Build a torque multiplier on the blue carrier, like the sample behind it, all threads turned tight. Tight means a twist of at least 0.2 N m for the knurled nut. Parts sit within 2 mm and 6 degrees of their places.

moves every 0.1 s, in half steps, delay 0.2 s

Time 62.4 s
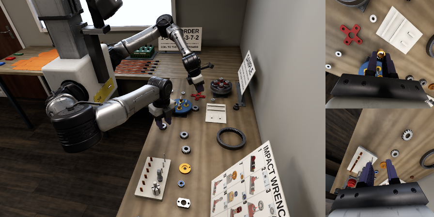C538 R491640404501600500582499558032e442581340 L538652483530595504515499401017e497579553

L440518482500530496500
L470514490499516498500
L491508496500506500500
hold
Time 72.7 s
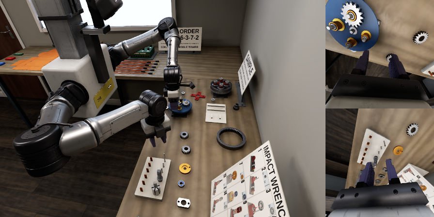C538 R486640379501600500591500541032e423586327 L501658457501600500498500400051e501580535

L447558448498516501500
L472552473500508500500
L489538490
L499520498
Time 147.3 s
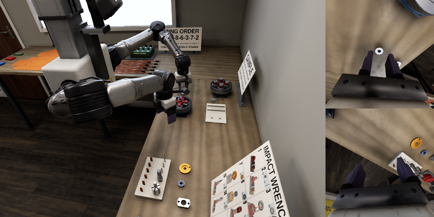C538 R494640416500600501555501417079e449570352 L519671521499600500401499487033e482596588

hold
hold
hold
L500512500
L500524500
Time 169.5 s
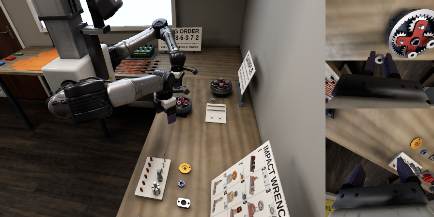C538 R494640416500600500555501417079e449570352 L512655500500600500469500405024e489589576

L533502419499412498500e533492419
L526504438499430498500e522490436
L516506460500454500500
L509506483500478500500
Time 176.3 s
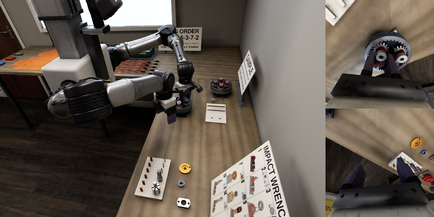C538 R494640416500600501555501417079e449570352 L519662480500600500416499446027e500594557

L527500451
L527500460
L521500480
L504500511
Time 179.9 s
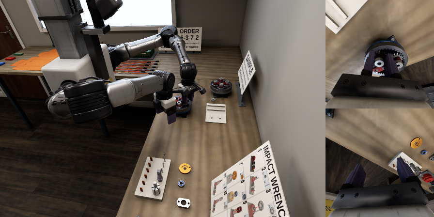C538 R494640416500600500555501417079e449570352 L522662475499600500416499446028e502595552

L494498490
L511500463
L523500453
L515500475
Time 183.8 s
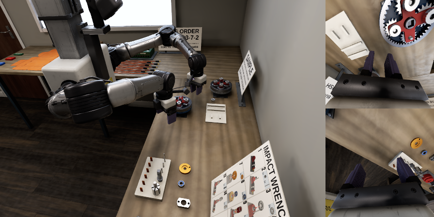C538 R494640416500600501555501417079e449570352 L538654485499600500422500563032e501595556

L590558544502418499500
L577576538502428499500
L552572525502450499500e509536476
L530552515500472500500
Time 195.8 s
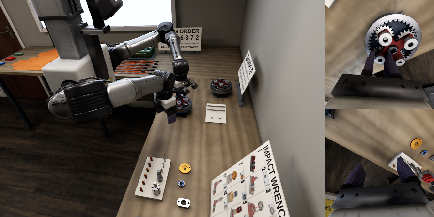C538 R494640416500600501555501417079e449570352 L514662487500600500417500445026e497592564

L507500508
L493500520e491496520
L480500533e484492528
L482500520
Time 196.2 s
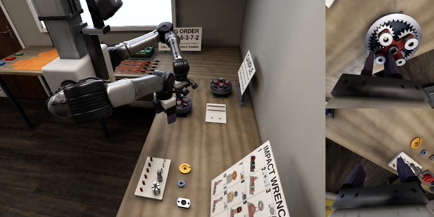C538 R494640415500600500555501417079e449570352 L514662488500600499416500445027e497592564

L495500491
L512498462
L526500450
L527500460
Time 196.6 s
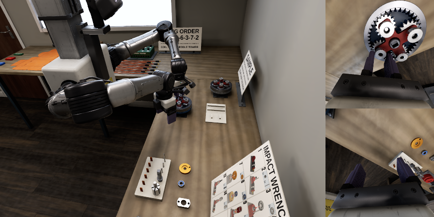C538 R494640416500600501555501417079e449570352 L512662489500600500417500445027e495591567

L521500480
L504500511
L488500538
L473500549
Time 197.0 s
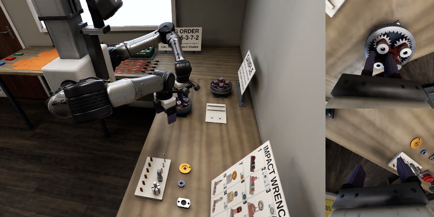C538 R494640416500600500555501417079e449570352 L517662483500600500417500445026e499592559

L471500545
L482500520e490492515
L494500490
L512498462
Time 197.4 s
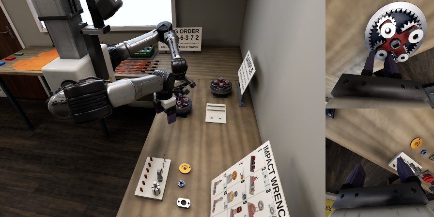C538 R494640416500600501555501417079e449570352 L512662491500600499417500445026e495592567

L527500451
L528500457
L523500479
L504500511
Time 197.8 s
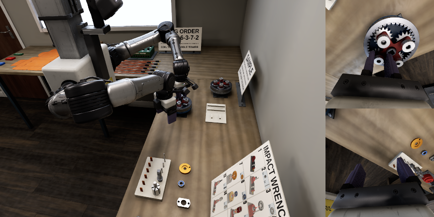C538 R494640416500600501555501417079e449570352 L515662485500600500417500445027e498591562

L488500538
L474500550
L473500544
L491500512
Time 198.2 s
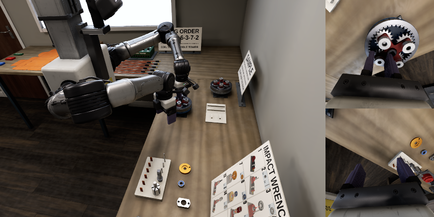C538 R494640415500600500555501417079e449570352 L515662487500600499417499445027e498592562

L512500481502500499487e511492475
L515500475500504500500
L507498489500508500500
hold
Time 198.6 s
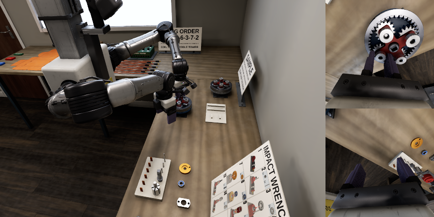C538 R494640416500600501555501417079e449570352 L514662488500600500416500445026e496592565

hold
hold
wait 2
L499500503500550500500
L499500503500600500500
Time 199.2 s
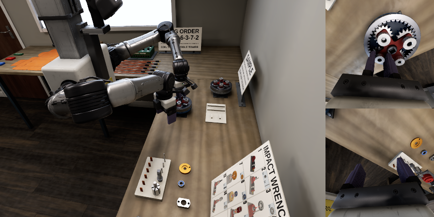C538 R494640416500600501555501417079e449570352 L514662487500600499415500448023e497592563

L501500502500620500500e500504500
L500500500500622500500
L500500500499624498500
L500500500500622500500e501508502
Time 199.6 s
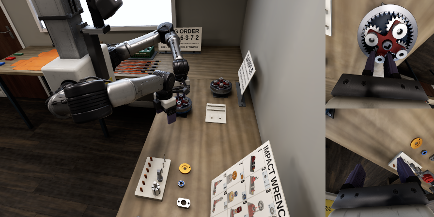C538 R494640416500600501555501417079e449570352 L514662487500600499400500501025e497593564

L500500500500622500500
L500500500500614500500e502506499
L500500500500574500500
hold
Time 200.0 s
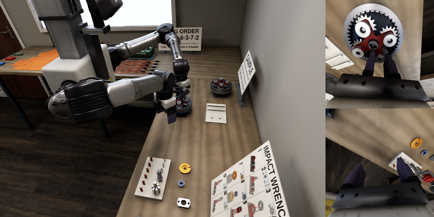C538 R494640416500600501555501417079e449570352 L514662487499600500438500579024e497595564

L500500500500506500500
hold
hold
L500500500500500500510
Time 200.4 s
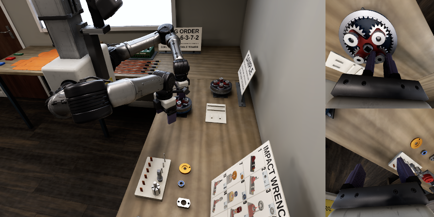C538 R494640416500600501555501417079e449570352 L514662487499600500467500594023e497595564

L500500500500500500506
hold
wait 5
L500498500
L498488501
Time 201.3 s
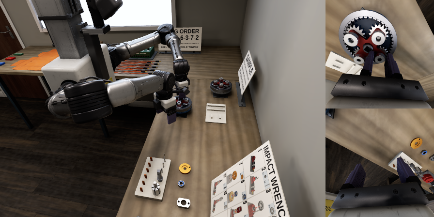C538 R494640416500600501555501417079e449570352 L514662487499600500467500594029e497595564

L494472501
L483446506
L469422511500500500540e478456522
L461408516e472446526
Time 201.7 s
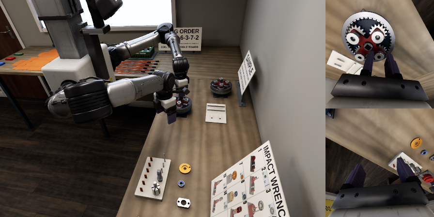C538 R494640416500600501555501417079e449570352 L513658487499600500467500594029e497594565

L456406517
L463422513500500500500
L473444509
L487472505
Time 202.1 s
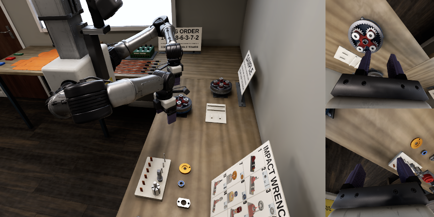C538 R494640416500600501555501417079e449570352 L505638491500600500467500594047e491584570

L497490502
hold
hold
hold
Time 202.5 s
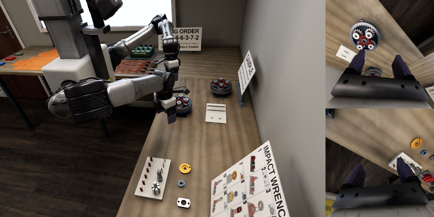C538 R494640416500600501555501417079e449570352 L502633492500600500467500594069e489581572

hold
hold
hold
hold
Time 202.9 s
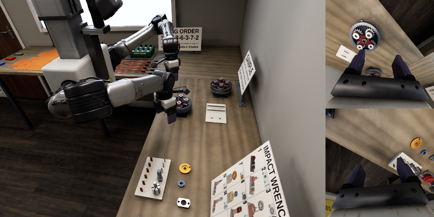C538 R494640416500600501555501417079e449570352 L502633492500600500467500594069e489581572

hold
hold
hold
hold
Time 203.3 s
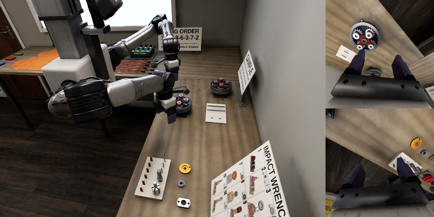C538 R494640416500600501555501417079e449570352 L503633492500600500467500594069e489581572

done
